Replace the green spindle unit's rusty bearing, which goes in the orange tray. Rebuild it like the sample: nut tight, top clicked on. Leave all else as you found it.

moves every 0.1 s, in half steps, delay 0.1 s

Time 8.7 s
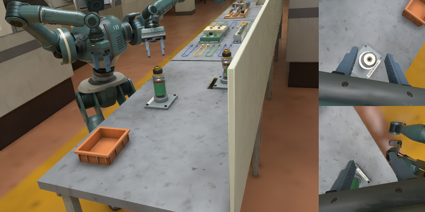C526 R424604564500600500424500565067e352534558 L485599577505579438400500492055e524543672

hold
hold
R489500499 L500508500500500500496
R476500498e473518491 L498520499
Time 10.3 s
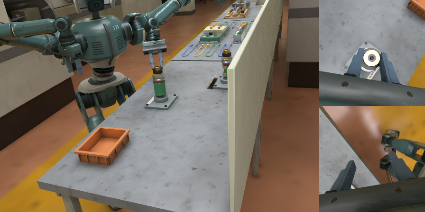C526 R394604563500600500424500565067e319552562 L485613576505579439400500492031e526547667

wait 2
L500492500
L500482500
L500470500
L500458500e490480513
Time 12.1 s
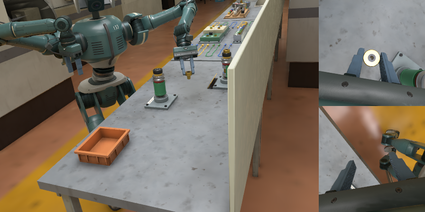C526 R394604563500600500424500565067e319552562 L522625571504579439400500492031e533563677

L556586495e510552490
L544582495
L527562497
L510538499
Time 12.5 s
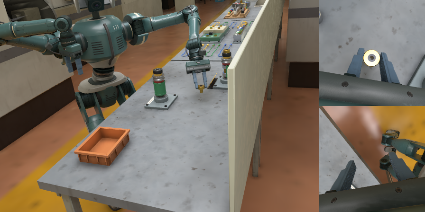C526 R394604563500600500424500565067e319552562 L535643570504579439400500492031e535574674

L502516501
L500504500
hold
hold
L500508500
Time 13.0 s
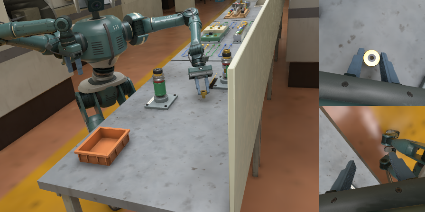C526 R394604563500600500424500565067e319552562 L536648569505579438400500492031e536576673

L500518500500502500500
L499520502
L500516500500500500517
L500510500
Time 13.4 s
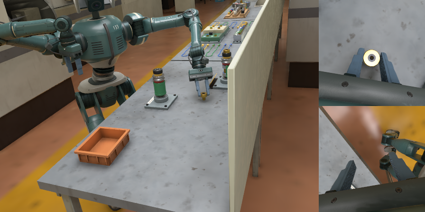C526 R394604563500600500424500565067e319552562 L536651569504579438400500493031e536577672

hold
hold
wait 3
R499500497
R498498495502502497500
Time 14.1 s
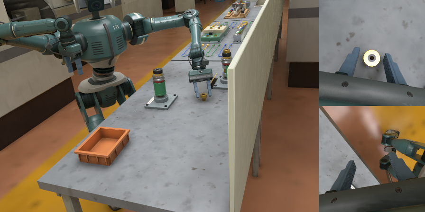C526 R394604563500600500424500565067e319552562 L536652569504579439400500493048e536578672

R496496491501504494500
R493494487501506494500
R494494483500506491500e480512511
R492492477502508488500e475514516
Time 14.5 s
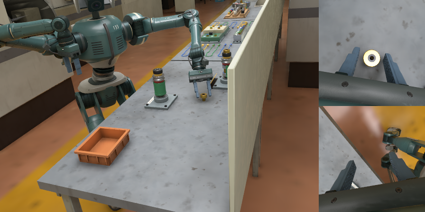C526 R393603561504600501425502567067e317554562 L536652569504579439400500493048e536578672

R490492476503508486500e470520517
R489492475504508484500e471528516
R491492472504508481500e469536515
R490492469505508480500e469542515
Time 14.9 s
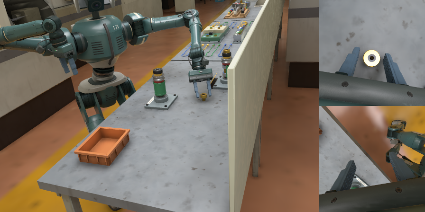C526 R392602556514599503430508571067e311559566 L536652569504579438400500493048e536578672

R490494469504508477500e471546516
R493496468506506473500e472556514
R497498469507504472500e476562510
R502502469507502472500e484566505
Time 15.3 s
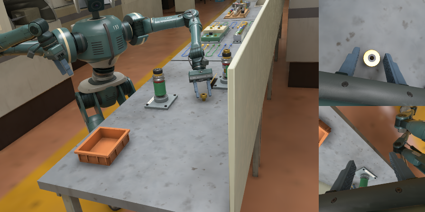C526 R390600549532595505436517575067e304569569 L536652569504579438400500493048e536578672

R510504471508500470500
R518504471507498467500e499574493
R526506474507494467500e512574486
R536506477506490469500e520574481
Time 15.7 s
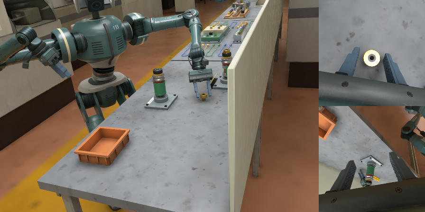C526 R392600543552585511441527576067e302584569 L536652569504579439400500493048e536578672

R549504482504486468500e534574473
R562502487504482468500e544570467
R574498491502478469500e557562461
R584494497500476472500e566550457
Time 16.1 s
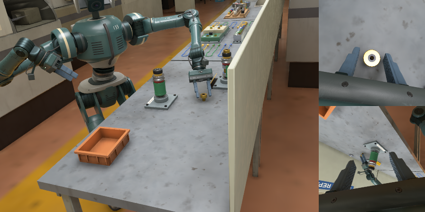C526 R402601539569569520441538571067e309600563 L536652569504579439400500493048e536578672

R595490508496472475500e574538455
R602484519495470476500e585526452
R609484527500472484500e595516450
R611490535516480500500e606504450
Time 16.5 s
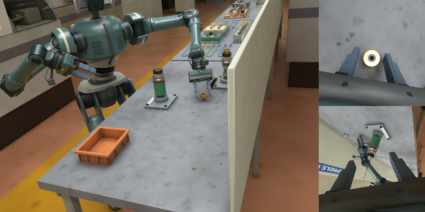C526 R422599540575556534436551557067e325608553 L536652569505579439400500493048e536578672

R612496545530486517500e618494454
R613498557530488528500e624478460
R608498566520488534500e622460468
R599500572512490539500e617446476
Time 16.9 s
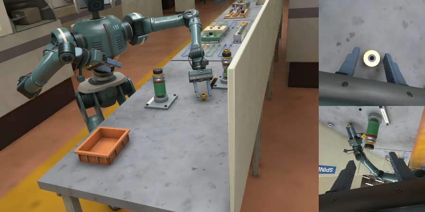C526 R446597550565555553425536555067e350607543 L536652569505579439400500493048e536578672

R590502572504494541500e613440488
R580504570496496544500e611432499
R570506567490500542500e602422507
R559508559484504541500e590420516 Le500500500
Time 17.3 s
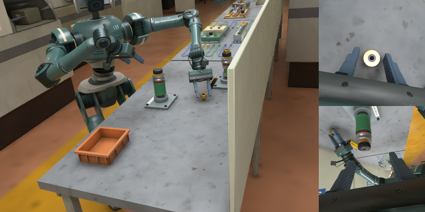C526 R465598565542569558415508552067e376594540 L536652569504579439400500493048e536578672

R549510548478508538500e583420524
R542510540473510535500e576426532
R535510531471512532500e564428536
R529508521470514529500e557428541
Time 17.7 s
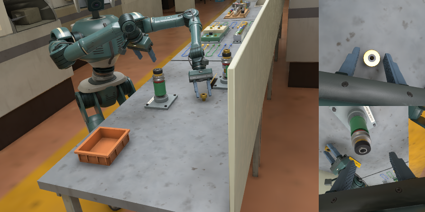C526 R476600576522587545418492556067e394577545 L536652569504579439400500493048e536577672

R523504513470516524500e550436542
R518502508470516520500e539446541
R515500502472516516500e533452539
R513498498474514513500e528458536
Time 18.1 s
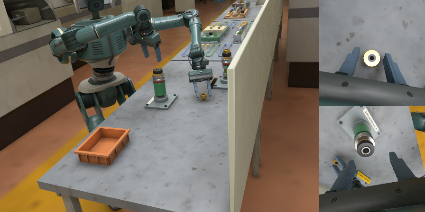C526 R482602579508597523427490567067e405564553 L536652569504579439400500493048e536578672

R511496497478512511500e522466533
R508496498481512505500e519472527
R506496497484510505500
R504496498489506503500
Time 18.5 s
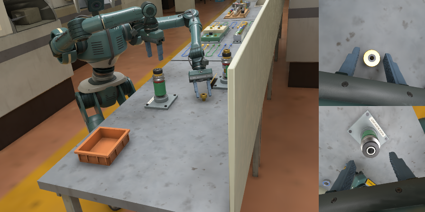C526 R484601578502600505434497575067e410556561 L536652569504579439400500493048e536578672

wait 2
R500500500500500500500
hold
R500500500
R500502500 L500498500
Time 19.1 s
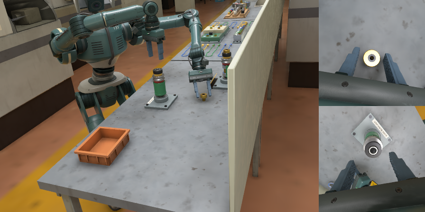C526 R485601578500600500437500577067e412555562 L536652569504579439400500493048e536578672

R500514500499504502500 L500488500
R499528502499508502500 L500474500500500500530
R500546504500510500500 L500452500
R501558503500512500500 L500430500
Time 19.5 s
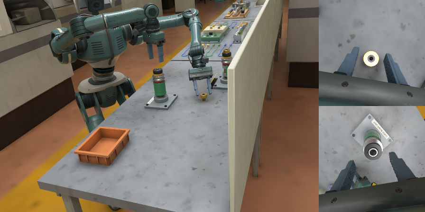C526 R485605578499600500440500580067e412556562 L536649569504579439400500493055e536577673

R501562503500514500500 L504414500
R501554503498516499500 L509406500e496466516
R501538503500514500500 L515404502e494464515
R500520500500512500460 L520404502
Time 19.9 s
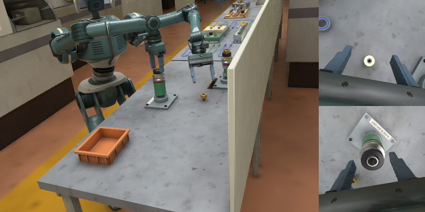C526 R485617579500600500448500586067e412560560 L538630569505579439400500493078e535571677

R500508500500506500460 L526414503
R500502500500502500460 L530424503
R500500500500500500460 L524448502
R501500498500500500460 L518470501
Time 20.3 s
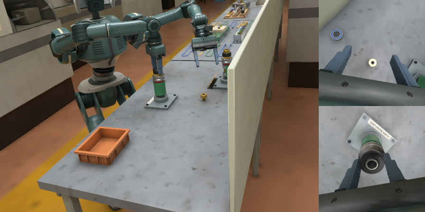C526 R485618579500600500452500588045e412561560 L543612570504579438400500493078e534566679

R501500498500500500490 L509488500
R501500498500500500490
R501500498500500500490
R501500498500492500500
